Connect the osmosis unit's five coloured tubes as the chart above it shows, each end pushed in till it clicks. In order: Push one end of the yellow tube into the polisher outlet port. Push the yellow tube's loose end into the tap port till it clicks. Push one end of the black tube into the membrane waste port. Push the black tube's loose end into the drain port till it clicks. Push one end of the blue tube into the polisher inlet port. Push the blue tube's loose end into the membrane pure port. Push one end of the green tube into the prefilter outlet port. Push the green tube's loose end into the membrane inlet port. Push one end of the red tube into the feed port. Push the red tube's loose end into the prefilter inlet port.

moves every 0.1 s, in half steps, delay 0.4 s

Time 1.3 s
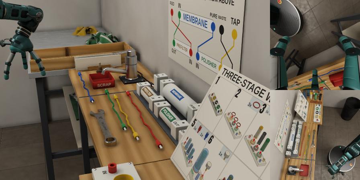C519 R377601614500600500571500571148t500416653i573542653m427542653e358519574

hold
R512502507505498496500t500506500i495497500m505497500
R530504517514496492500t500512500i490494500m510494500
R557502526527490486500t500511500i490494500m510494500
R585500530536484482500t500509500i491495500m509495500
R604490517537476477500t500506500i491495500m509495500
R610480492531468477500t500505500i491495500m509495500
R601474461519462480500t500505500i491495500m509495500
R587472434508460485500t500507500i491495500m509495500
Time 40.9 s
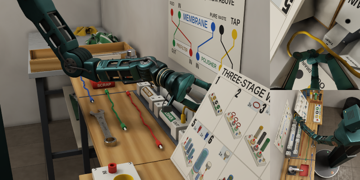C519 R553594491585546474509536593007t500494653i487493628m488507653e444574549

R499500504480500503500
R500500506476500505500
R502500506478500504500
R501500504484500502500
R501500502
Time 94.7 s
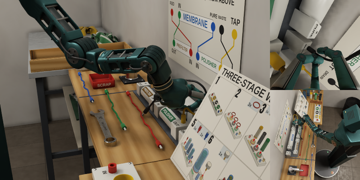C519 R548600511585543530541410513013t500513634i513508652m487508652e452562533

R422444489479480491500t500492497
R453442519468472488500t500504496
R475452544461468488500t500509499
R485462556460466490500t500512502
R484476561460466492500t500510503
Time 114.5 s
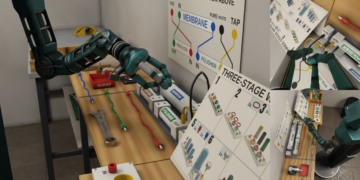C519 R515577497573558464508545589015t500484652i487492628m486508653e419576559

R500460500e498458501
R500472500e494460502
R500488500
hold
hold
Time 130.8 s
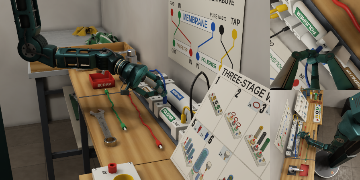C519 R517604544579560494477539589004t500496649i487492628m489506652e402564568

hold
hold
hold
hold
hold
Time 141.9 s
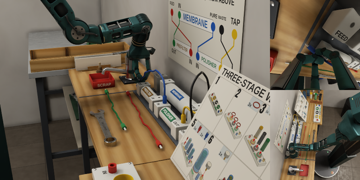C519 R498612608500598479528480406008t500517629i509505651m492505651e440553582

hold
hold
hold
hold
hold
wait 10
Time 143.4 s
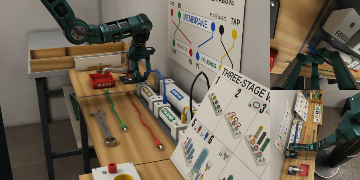C519 R498612608500598479528480406008t500517629i509505651m492505651e440553582

hold
hold
R499476502
R497456505498500501500
R498464507
R499484504
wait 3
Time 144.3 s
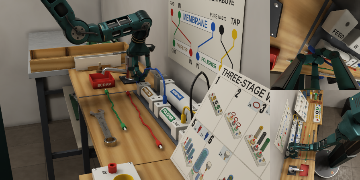C519 R497607609500598478528479406008t500518628i509505651m492505651e440553582

R501494496496500499500
R514472482479500491500
R528450465460500484500
R536450450451500480500
R533464441449500481500
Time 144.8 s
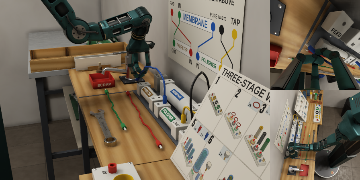C519 R497605608500597477528478406008t500517628i509505651m492505651e441553583

R527476432449500481500
R517482427449500481500
R501488415449500481500
R488490404453498482500
R477490396470490488500
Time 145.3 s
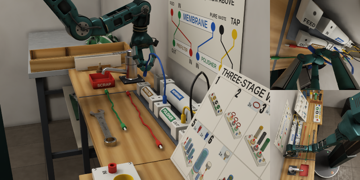C519 R505595594514579440521439424008t500517628i509505651m492505651e442550588

R472490394484482494500
R473492402493470498500
R478492415498462499500
R486492429499458498500
R493492438500456500500
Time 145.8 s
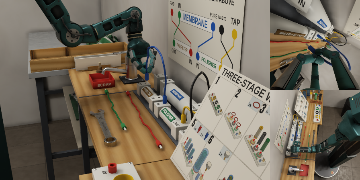C519 R503591569527554420516416449008t500518628i509505651m492505651e430558580

R497492445498458501500
R500492448498460501500
R503494451498460499500
R505494453499460498500
R508496456500460500500
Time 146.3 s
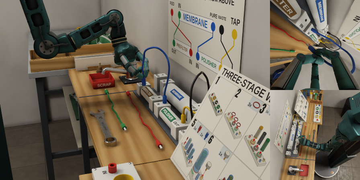C519 R500589550555553435533415458008t500518628i509505651m492505651e412563570

R513496457498462501500
R515496458498462501500
R518494460500462500500
R522496461500460500500
R528496459498458501500
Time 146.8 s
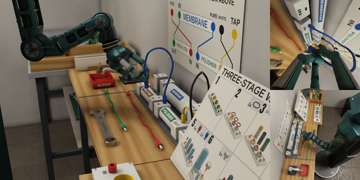C519 R502587538574553459545415473008t500517629i509505651m492505651e405564567

R538498458498456501500
R549498459500454500500
R566496461500452500500
R583494464500454500500
R604494479500468500500
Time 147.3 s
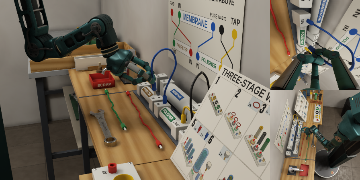C519 R509586528584552489552415491008t500517628i508505651m492505651e414563561

R615496495500486500500
R603508511
R577522516
R547532514
R525532508
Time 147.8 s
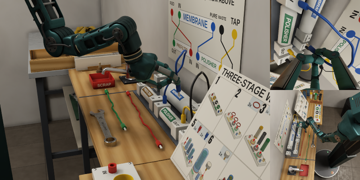C519 R532585521584552517551415508008t500517628i508505651m492505651e437553546

R509524502
R502512501
R501504502
hold
hold
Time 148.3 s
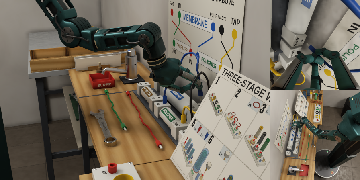C519 R544592524584552516551415508008t500517628i508505651m492505651e446547545

R500500500
hold
hold
R500500500499500504500
R501502502497500513500
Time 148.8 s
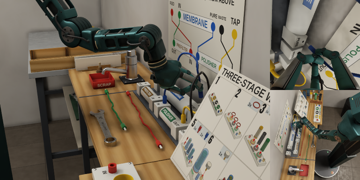C519 R545592524584552516552415508008t500518628i508505651m492505651e446547545

R501504502497500519500
R501504502497500519500
R500506500500500515500
R500510500
R500510500
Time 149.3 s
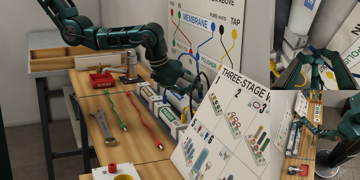C519 R544593524579559515558419509008t500518628i508505651m492505651e449545545

R501508502
R501506502
hold
hold
R500502500
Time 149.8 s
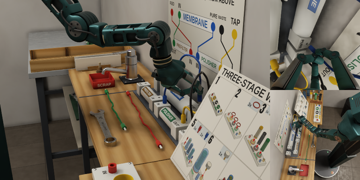C519 R544595524576564515563423509008t500517629i508505651m492505651e452542544

hold
hold
R498508501
R498518501
R497526503
R495532504t500500501
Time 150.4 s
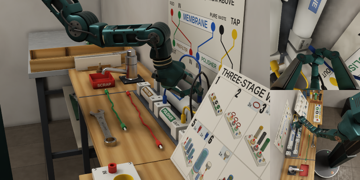C519 R544596524576564515563423509008t500518628i508505651m492505651e452542544

R495532504499500502500t500499502
R491538505t500500501
R491540505t500500498
R493542504
hold
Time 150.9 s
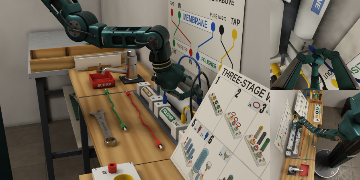C519 R544598524577562515562422509008t500518629i509505651m492505651e452543544

hold
R499520502
R501510502
R502498501
R504488501
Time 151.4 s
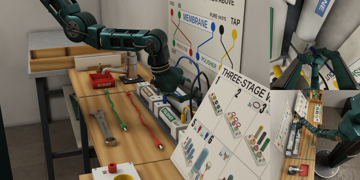C519 R544600524577562515561421510010t500518627i509505651m490506651e451543544

R504486501t500500501
R504486499
hold
R502490499t500500501m511493493
Rt500499502i489494493
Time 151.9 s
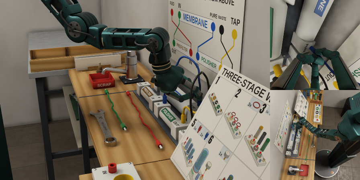C519 R544600524575564515564423509008t500518627i508505651m491505651e452543544

hold
Ri505503499m496502499
Rt500501498i511506499m489506499
Rt500501497i511506499m489506499
Ri507504501m493504501
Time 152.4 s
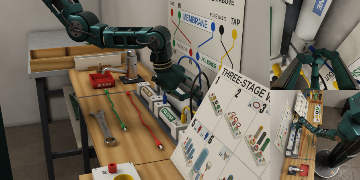C519 R544599524575565515564424509007t500517629i507504651m492505651e452542544

Ri500500502m500500502
Ri497498503m503498503
Rm504498502
hold
hold
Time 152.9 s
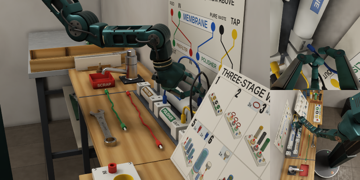C519 R544598524576564515563423509023t500518627i517510650m482510650e452542544

Rt500500501
hold
Rt500500501
Rt500500501
R498498501t500499502
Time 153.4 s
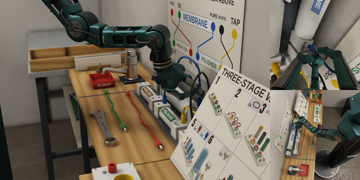C519 R544598524575564515563423509017t500518628i514508652m486508652e452542544

R487488497t500499502
R472476495t500499502
R451458489t500499502
R432442486t500499502
R420430483501502498500t500500501
R420426483503504495500t500501497
R448440492511518489500t500501496
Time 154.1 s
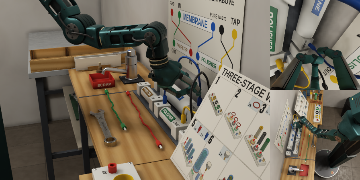C519 R539593523575564515564423509016t500517631i514508652m486508652e447546545

R478460504520532482500t500501497
R493484519527540486500
R492502529534540495500t500500499
R484518540538536502500
R477526546540534508500t500500501
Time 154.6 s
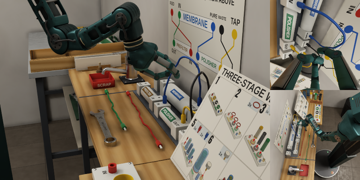C519 R523577520582557509558418496017t500517628i514508652m486508652e434554547

R474532549539532514500t500500501
R471534552540530516500t500500501
R469536554540528518500t500500501
R468536557541528520500t500499502
R465536562540528524500
